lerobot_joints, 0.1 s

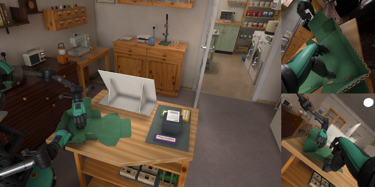R joints 34 46 -16 89 119 -71 -72, 521 -190 89, 17 60 -78, 16 76 63, 28, tips 16 17 107, 16 76 107, 6 44 74, -10 41 66, -22 39 59. L joints 78 35 -76 86 96 -58 -45, 541 32 16, 10 -2 -99, -8 100 -3, 84, tips 12 6 123, 23 -92 125, 4 -94 125, -13 -95 122, -27 -94 107. Torso joints 230. Base. Camera 801 -950 791, 11 86 -49, 99 -11 3
{"right_j1.pos": 34.0, "right_j2.pos": 46.0, "right_j3.pos": -15.7, "right_j4.pos": 88.7, "right_j5.pos": 119.1, "right_j6.pos": -70.9, "right_j7.pos": -72.0, "right_grip.pos": 29, "right_thumb_x.pos": 16.4, "right_thumb_y.pos": 17.0, "right_thumb_z.pos": 106.5, "right_index_x.pos": 16.3, "right_index_y.pos": 76.4, "right_index_z.pos": 107.4, "right_middle_x.pos": 6.5, "right_middle_y.pos": 43.6, "right_middle_z.pos": 73.9, "right_ring_x.pos": -9.6, "right_ring_y.pos": 40.6, "right_ring_z.pos": 66.2, "right_little_x.pos": -21.6, "right_little_y.pos": 39.0, "right_little_z.pos": 59.5, "left_j1.pos": 78.2, "left_j2.pos": 35.4, "left_j3.pos": -76.4, "left_j4.pos": 85.6, "left_j5.pos": 95.7, "left_j6.pos": -57.7, "left_j7.pos": -45.1, "left_grip.pos": 87, "left_thumb_x.pos": 12.1, "left_thumb_y.pos": 5.5, "left_thumb_z.pos": 123.3, "left_index_x.pos": 22.5, "left_index_y.pos": -91.9, "left_index_z.pos": 125.0, "left_middle_x.pos": 4.0, "left_middle_y.pos": -94.1, "left_middle_z.pos": 125.4, "left_ring_x.pos": -12.6, "left_ring_y.pos": -95.2, "left_ring_z.pos": 121.8, "left_little_x.pos": -27.4, "left_little_y.pos": -94.1, "left_little_z.pos": 107.4, "t1.pos": 230.2, "forward.pos": 0.0, "left.pos": 0.0, "turn_left.pos": 0.0}

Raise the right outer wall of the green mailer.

{"right_j1.pos": 36.0, "right_j2.pos": 45.3, "right_j3.pos": -17.1, "right_j4.pos": 89.7, "right_j5.pos": 117.7, "right_j6.pos": -69.9, "right_j7.pos": -69.1, "right_grip.pos": 28, "right_thumb_x.pos": 16.8, "right_thumb_y.pos": 17.1, "right_thumb_z.pos": 106.5, "right_index_x.pos": 15.5, "right_index_y.pos": 76.2, "right_index_z.pos": 107.3, "right_middle_x.pos": 6.5, "right_middle_y.pos": 43.6, "right_middle_z.pos": 74.1, "right_ring_x.pos": -9.6, "right_ring_y.pos": 40.6, "right_ring_z.pos": 66.4, "right_little_x.pos": -21.4, "right_little_y.pos": 38.9, "right_little_z.pos": 59.5, "left_j1.pos": 76.7, "left_j2.pos": 34.7, "left_j3.pos": -77.1, "left_j4.pos": 83.8, "left_j5.pos": 95.2, "left_j6.pos": -56.5, "left_j7.pos": -46.2, "left_grip.pos": 83, "left_thumb_x.pos": 15.4, "left_thumb_y.pos": 0.9, "left_thumb_z.pos": 124.4, "left_index_x.pos": 20.9, "left_index_y.pos": -93.0, "left_index_z.pos": 125.3, "left_middle_x.pos": 4.0, "left_middle_y.pos": -93.5, "left_middle_z.pos": 125.4, "left_ring_x.pos": -12.7, "left_ring_y.pos": -95.3, "left_ring_z.pos": 121.8, "left_little_x.pos": -28.2, "left_little_y.pos": -96.3, "left_little_z.pos": 106.6, "t1.pos": 229.2, "forward.pos": 0.0, "left.pos": 0.0, "turn_left.pos": 0.0}
